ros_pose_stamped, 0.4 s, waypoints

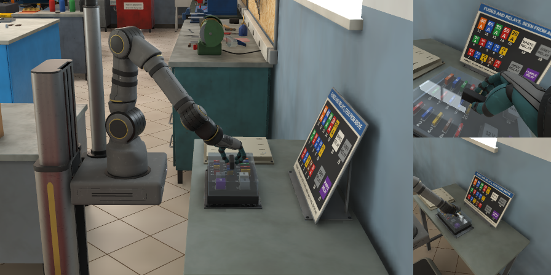R 395 -63 74, 5 43 -90, 100 -7 3, 17, tips 12 24 104, 22 54 105, 5 55 105. Base. Camera 313 -1685 681, 0 95 -31, 100 0 1
pose: {position: {x: 0.3953, y: -0.0626, z: 0.0738}, orientation: {x: -0.710, y: -0.669, z: -0.170, w: 0.140}}
gripper: {position: 0.0175}
thumb: {thumb_x: 0.0121, thumb_y: 0.0243, thumb_z: 0.1038}
index: {index_x: 0.0219, index_y: 0.0538, index_z: 0.1048}
middle: {middle_x: 0.0055, middle_y: 0.0548, middle_z: 0.1046}
base: {forward: 0.0000, left: 0.0000, turn_left: 0.000}

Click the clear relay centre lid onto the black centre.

pose: {position: {x: 0.3802, y: -0.0625, z: 0.1331}, orientation: {x: -0.708, y: -0.671, z: -0.170, w: 0.141}}
gripper: {position: 0.0397}
thumb: {thumb_x: 0.0122, thumb_y: 0.0128, thumb_z: 0.1039}
index: {index_x: 0.0209, index_y: 0.0649, index_z: 0.1050}
middle: {middle_x: 0.0054, middle_y: 0.0658, middle_z: 0.1047}
base: {forward: 0.0007, left: 0.0005, turn_left: 0.000}
